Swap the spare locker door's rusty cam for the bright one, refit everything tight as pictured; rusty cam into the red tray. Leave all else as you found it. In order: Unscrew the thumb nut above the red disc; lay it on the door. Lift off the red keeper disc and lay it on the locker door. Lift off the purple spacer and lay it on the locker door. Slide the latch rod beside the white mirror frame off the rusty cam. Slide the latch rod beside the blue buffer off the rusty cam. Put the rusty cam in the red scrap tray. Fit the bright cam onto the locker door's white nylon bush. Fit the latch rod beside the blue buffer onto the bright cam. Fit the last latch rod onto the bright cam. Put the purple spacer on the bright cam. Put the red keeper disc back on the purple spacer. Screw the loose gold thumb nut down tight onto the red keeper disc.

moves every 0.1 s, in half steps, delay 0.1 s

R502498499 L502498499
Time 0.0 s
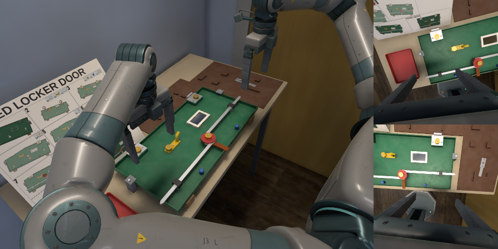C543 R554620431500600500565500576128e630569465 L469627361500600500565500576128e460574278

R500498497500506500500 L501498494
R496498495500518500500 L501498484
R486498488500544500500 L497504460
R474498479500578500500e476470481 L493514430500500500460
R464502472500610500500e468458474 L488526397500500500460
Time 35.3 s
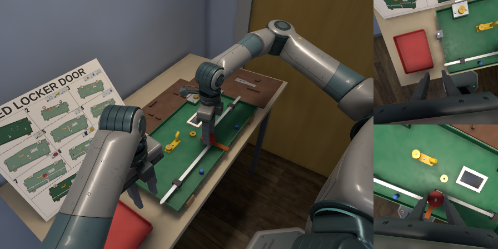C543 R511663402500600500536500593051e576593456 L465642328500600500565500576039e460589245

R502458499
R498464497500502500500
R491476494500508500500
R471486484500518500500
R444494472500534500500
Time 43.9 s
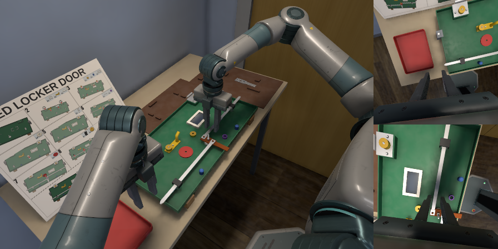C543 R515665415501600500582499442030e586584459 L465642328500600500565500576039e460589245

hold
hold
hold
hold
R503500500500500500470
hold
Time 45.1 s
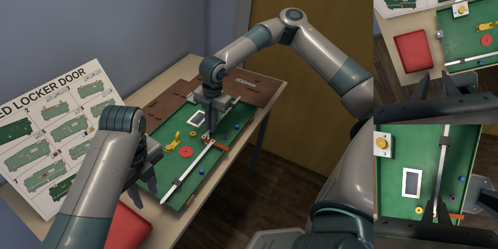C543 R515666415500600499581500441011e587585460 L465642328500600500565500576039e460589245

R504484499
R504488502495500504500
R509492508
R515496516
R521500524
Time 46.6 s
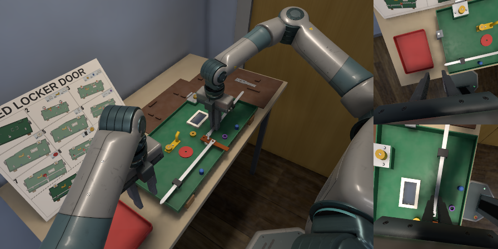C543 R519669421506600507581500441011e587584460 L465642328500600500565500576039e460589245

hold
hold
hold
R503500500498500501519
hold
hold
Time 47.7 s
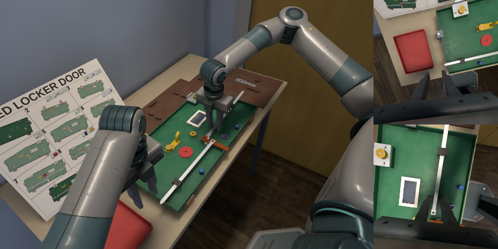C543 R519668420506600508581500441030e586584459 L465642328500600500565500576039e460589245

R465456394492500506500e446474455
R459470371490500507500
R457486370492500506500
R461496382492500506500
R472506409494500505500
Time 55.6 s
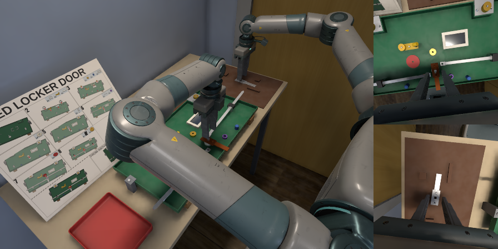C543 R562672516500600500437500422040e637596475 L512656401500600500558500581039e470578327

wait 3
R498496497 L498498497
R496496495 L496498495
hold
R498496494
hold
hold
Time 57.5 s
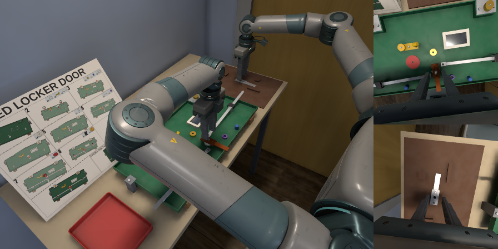C543 R562671515500600500437500422040e637595475 L511659401500600500558500581039e470579327

L500546497
L502534499
L502518499
hold
hold
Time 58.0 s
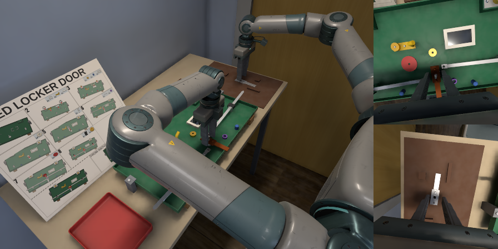C543 R562671515500600500437500422040e637595475 L511666401500600500558500581039e469584329

hold
hold
L500498497500500500460
hold
hold
hold
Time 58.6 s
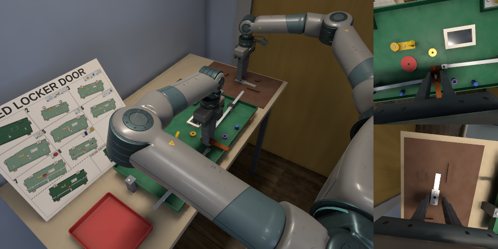C543 R562671515500600500437500422040e637595475 L511667401500600500559500581027e469584329

L500490497e503492500
L500474497
L500456497
L500440497
L499442496
L499456496
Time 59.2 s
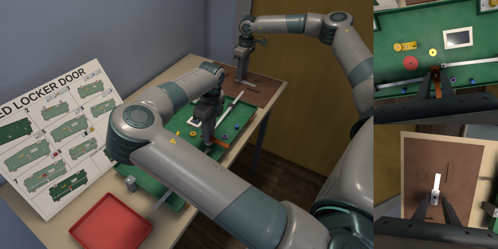C543 R562671515500600500437500422040e637595475 L511662401500600500558500581027e469581328

L490476487
L476488475
L454494455
L427496432e460508420
L407498412e452510396
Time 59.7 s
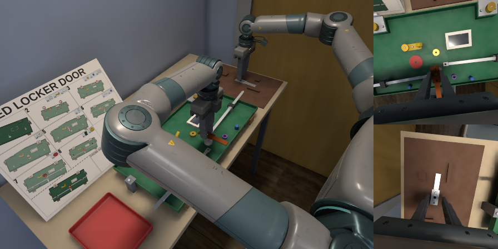C543 R562671515500600500437500422040e637595475 L507656397500600500558500581027e466579320

R500496497 L394498402e451514382
L389498395e455520376
L388498394e460524373
L387498392e467526372
L387498392e474526372
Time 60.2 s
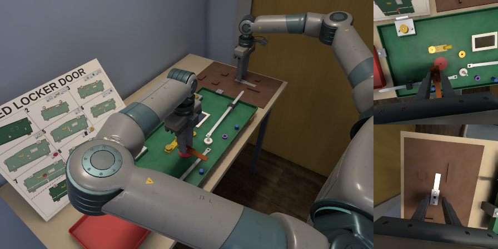C543 R562671515500600500437500422040e637595475 L486656379500600501559499581027e457582295

L386500391e481530377
L387498392e487528380
L385498394e492530386
L385498394e497532392
L387498392e502530396
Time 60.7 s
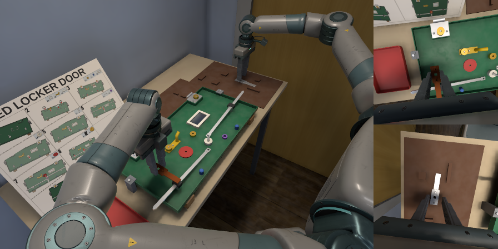C543 R562671515500600500437500422040e637595475 L464656358500600501559499581027e455588271

L386498391e505530404
L387502392e508530411
L387506392e510530420
L394522402e508536431
L407542412e506538445
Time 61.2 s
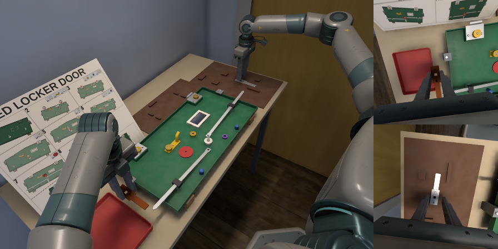C543 R562671515500600500437500422040e637595475 L441657338501600501559499581027e456594252

L427556430e504534459
L450560450498500501500e501534474
L470550470e499524488
L486536485
L495522494
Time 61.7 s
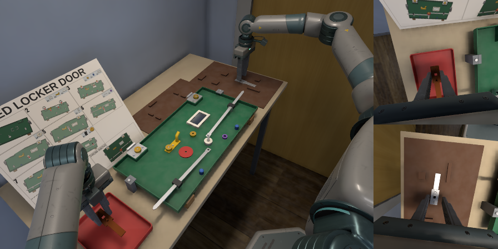C543 R562671515500600500437500422040e637595475 L429667327500600500559500581027e457600246

L500510497
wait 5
L503498500
hold
hold
R502498503 L503508500
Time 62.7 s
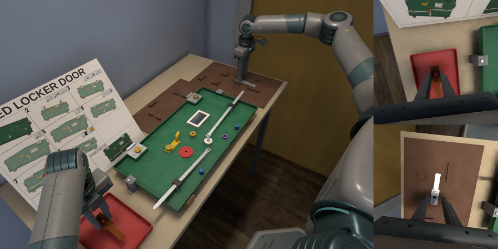C543 R562671515500600500437500422040e637595475 L429669326500600500559500581027e457600246

R500500507500502500500 L503522500
R500506507 L503536500
R500514503 L502542499
R501524502 L503536498
R502530499 L502526499
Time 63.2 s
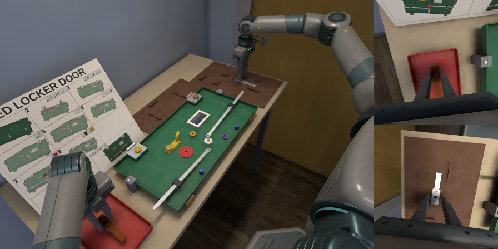C543 R562672516500600500436500423040e636596475 L429674327500600500559500581027e457602246

R502528499 L502514499
R502524499
R502514499
hold
L502498499
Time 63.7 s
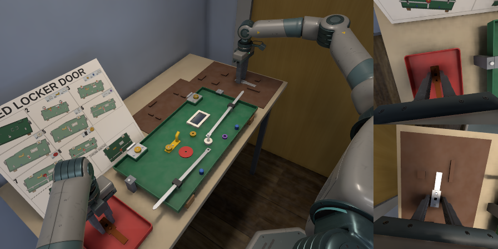C543 R562677516500600500436500423040e636598476 L429678326500600500559500581027e456604246

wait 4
R503498500
hold
hold
hold
R502498499500500500460 L502498499500500500517
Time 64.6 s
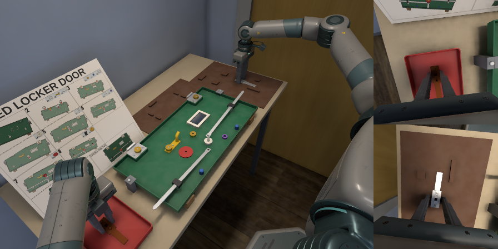C543 R562678516500600500436500423040e636599476 L429678326500600500559500581027e456604246

hold
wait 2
R502496499 L502496499
R502482499 L502484499
R501462494 L502466499
R493436478 L502444499
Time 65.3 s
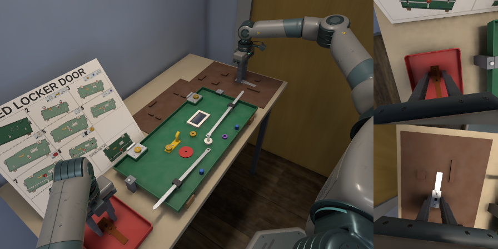C543 R562677517500600500436500423027e636598476 L429677327500600500559500581044e456603246

R484416455 L503424498e504470505
R468404421e493448488 L503414498e505464506
R455402394500498500500e486442485 L505408496
R446420371e479448486 L516406495
R440442360e469454486 L535406494500500500536
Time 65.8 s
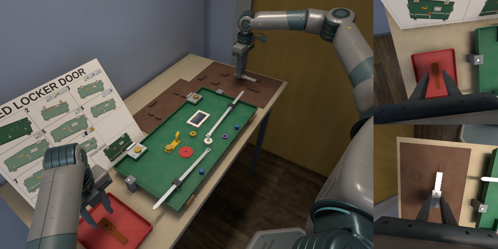C543 R556661504500600501437500423027e636588473 L429662326500600500558500581044e458597246

R438466354e460464487 L562404489
R439482351497498500500e453468488 L582406486
R439492348e443472488 L581414484
R437496350498496501500e435474486 L570428487
R437498350e427472482 L546452491
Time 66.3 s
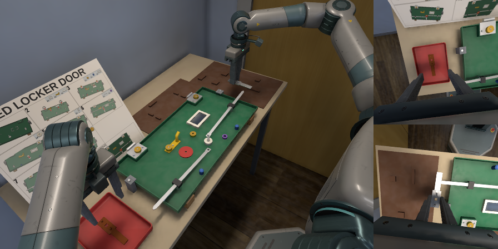C543 R544655476500600500438500422027e628581471 L441645324499600500558500581080e461591242

R437500350 L526476495
R437500350 L512496499
R437498350499498498500 L506506498
R436498351
R437498350e396472458 L502504499
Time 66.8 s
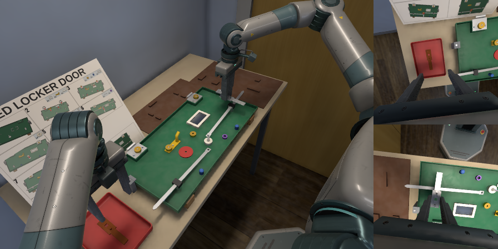C543 R531655447500600501439501421027e611576466 L445641324500600500558500581080e461590241

R439498351498498501500e394474452
R439498351e394472445 L503500500
R439498356498496501500
R442498359
R449498378
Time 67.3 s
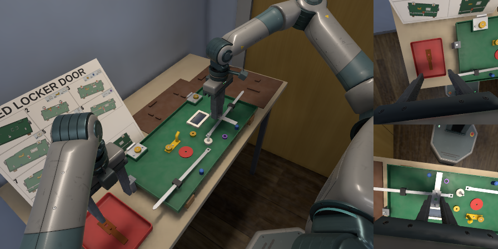C543 R520655421500600500440501420027e595571457 L445642324500600500558500581080e461590241

R459498398
R474500432
R487502460
R496506481
R500510493
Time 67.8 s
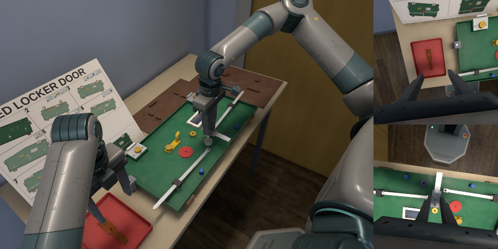C543 R511656402500600500440500420027e580569448 L445642324500600500559500581080e461590242

R500510497
R502506499
hold
hold
hold
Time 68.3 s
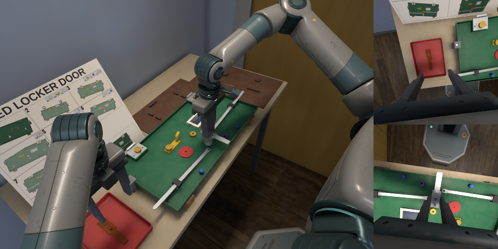C543 R511657401500600500441500420027e580570448 L445642324500600500558500581080e461590242

hold
hold
R504498502
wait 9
R502510499500498500500
R502520499
R502530499
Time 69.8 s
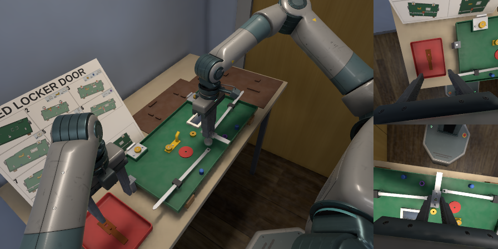C543 R511658402500600500441500419027e579571448 L445642324500600500558500581080e461590242

R503530500501498502500
R503522500
R503516500
hold
R503506500
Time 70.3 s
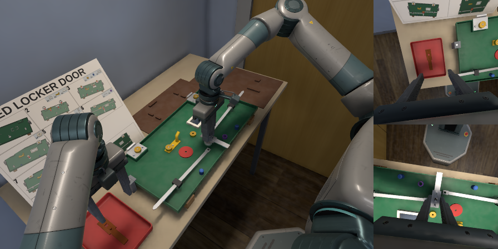C543 R511663402500600500442500419027e578573449 L445642324500600500558500581080e461590242

R503506500
R503508500
R503510500
R504512499
R504512499
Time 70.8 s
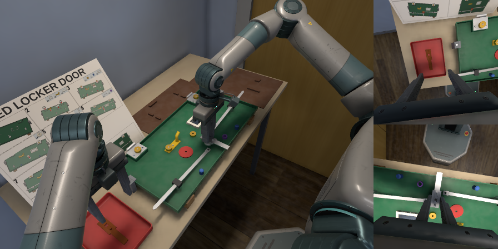C543 R511665402500600500442500419027e578574449 L445642324500600500558500581080e461590242

R504510499e496504498
Re496502498
hold
hold
hold
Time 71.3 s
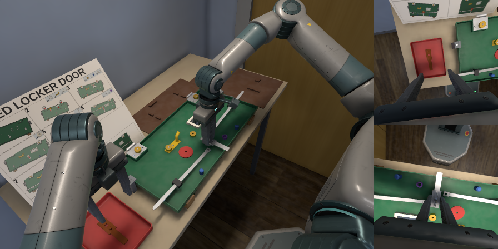C543 R511667402500600500442500419027e577574449 L445642324500600500558500581080e461590242

R502500499500500500513
hold
R501498502
R503484500
R503468500
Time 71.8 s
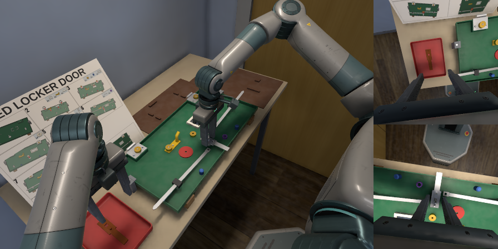C543 R511667402500600500442500419040e577574449 L445642324500600500558500581080e461590242

R501450494498488501500
R498440487498472501500
R491450474498440504500
R486466461496410505490
R481482452495386506500e473530498
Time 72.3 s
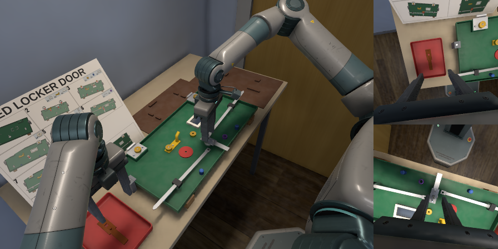C543 R510658398499600499464499407030e578572448 L445642324500600500558500581080e461590242

R481494444496372508500
R478504441497366510500
R479516438497364512500
R480536443497370512500
R482552449498382511500
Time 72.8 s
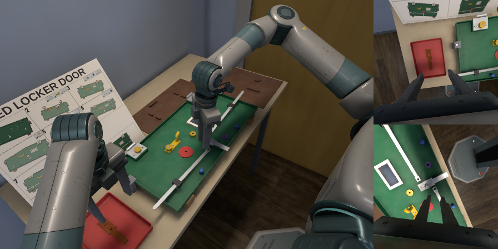C543 R505659387496600494549497413030e571581447 L445642324500600500558500581080e461590242

R487558462499410508500e468558497
R492552473500440507500e475546496
R498540487e487530500
R500526493500486503500
R502514499
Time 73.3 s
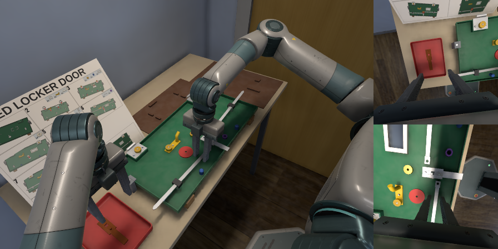C543 R503668382494600492580500441030e566589447 L445642324500600500559500581080e461590242

hold
R503502500
hold
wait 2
R503498500500500500470
hold
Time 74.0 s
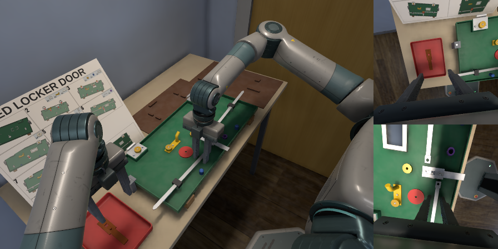C543 R503670382494600492581500442030e566591447 L445642324500600500558500581080e461590242

hold
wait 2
R503492500502500499500
R503486500506500495500
R502478499511500492500
R503472498516500491500
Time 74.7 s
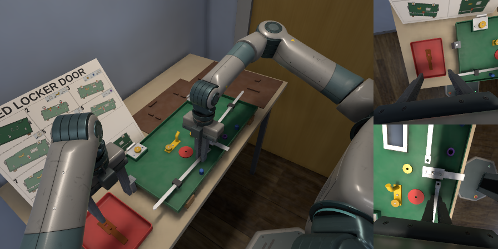C543 R503669382495600493581500442011e566590446 L445642324500600500558500581080e461590242

R506470501517500490500
R508470507516500491500
R516478518
R520486527505500496500
R524492532
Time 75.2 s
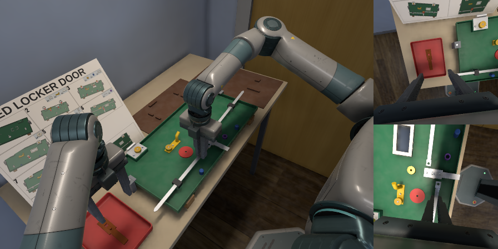C543 R504664383502600504581500442011e563584441 L445642323500600500559500581080e461590242

R526496531
R520498523
R514498515498500501500
R508500507497500502500
R505502504
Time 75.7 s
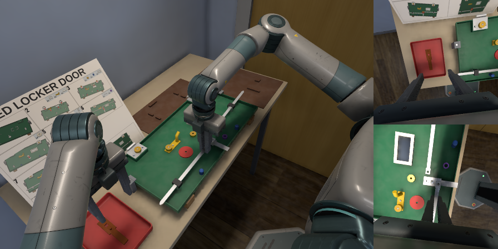C543 R507664388503600504581500442011e566584444 L445642324500600500558500581080e461590242

R504506502495502504500
R503508500494500505500
R503510500494500505500
R502508499
R503506500497500502500
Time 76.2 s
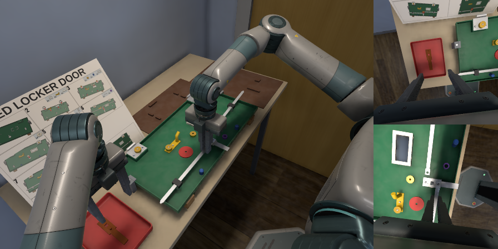C543 R508665388501600501581500441011e567586446 L445642324500600500558500581080e461590242

hold
hold
hold
R502498499498500501500
hold
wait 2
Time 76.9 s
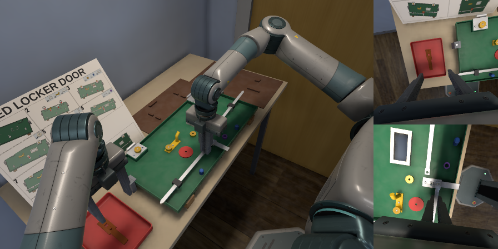C543 R508667388500600500581500441011e568587447 L445642324500600500558500581080e461590242

R503498500500500500519
hold
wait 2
R504496502
R508486511
R513474528502500499500
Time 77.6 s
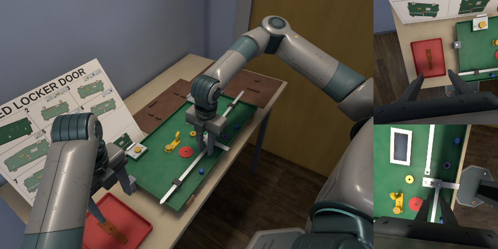C543 R508666388500600500581500441030e568587447 L445642324500600500558500581080e461590242

R524468559504500499500
R533472588508500497500e555482536
R541480614508500494500e566488545
R547490627510500493500
R545506624510500493500
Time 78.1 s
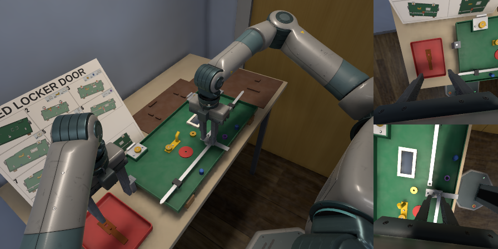C543 R512662400502600503581500441030e576584452 L445642324500600500559500581080e461590242

R540520607508500494500
R532534579
R521540552505500496500
R513536528
R507526512
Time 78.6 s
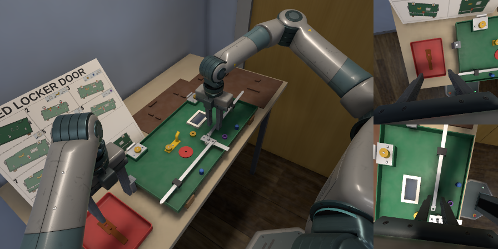C543 R519667420506600507581500441030e586588460 L445642324500600500558500581080e461590241

R504516505
hold
R503502500
hold
hold
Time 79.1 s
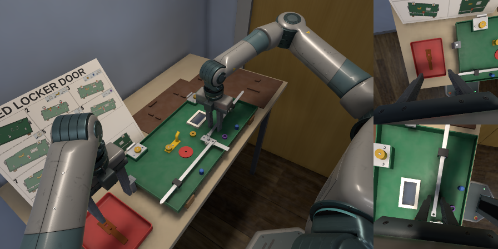C543 R519670421506599508581500441030e586589461 L445642324500600500558500581080e461590241

R503498500498500501470
hold
hold
hold
R503496500498500501500
R503490500495500504500
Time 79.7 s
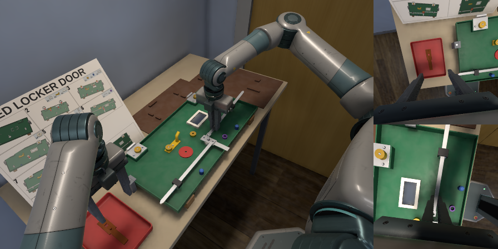C543 R519670421506600508581500441011e586589461 L445642324500600500558500581080e461590241

R503482500490500507500
R504476499486500511500
R503472498484500512500
R499472496484500512500
R494474489487500510500
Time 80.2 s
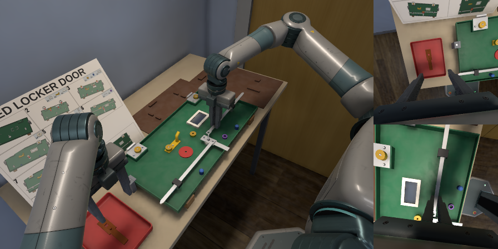C543 R519666421499600499581500442011e593590464 L445642324500600500559500581080e461590241

R488482481
R482488473e479492488
R480494470
R482496473502500499500
R490498480
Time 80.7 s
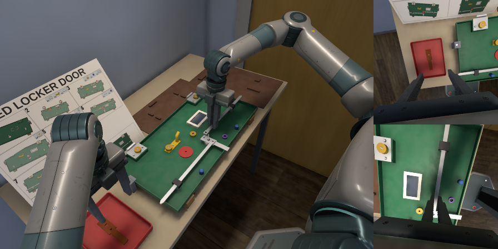C543 R516664417497600495581500442011e592590464 L445642324500600500558500581080e461590241

R496500488
R499502496504500499500
R502504499
R503508500505500496500
R503508500506500495500
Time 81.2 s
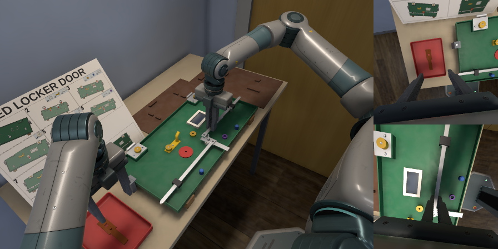C543 R515664415498600497581500442011e588589462 L445642324500600500559500581080e461590241

R503510500
R503508500505500496500
hold
hold
hold
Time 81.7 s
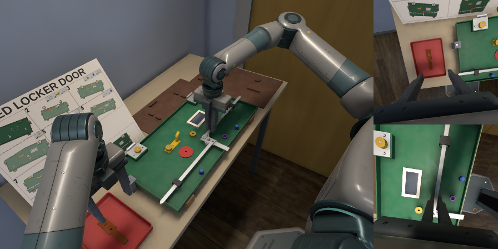C543 R515666415500600500581500442011e586589461 L445642324500600500558500581080e461590241

hold
R503500500500500500519
hold
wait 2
R503492498500498500500
R506480498500494500500
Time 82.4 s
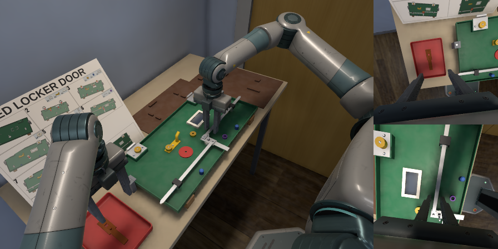C543 R515667415500600500581500442030e586589461 L445642324500600500558500581080e461590241

R512472493501476502500
R526472488501450502500
R540478480500420500504
R552486473498396501500e518510511
R556494471499386498500e521512514
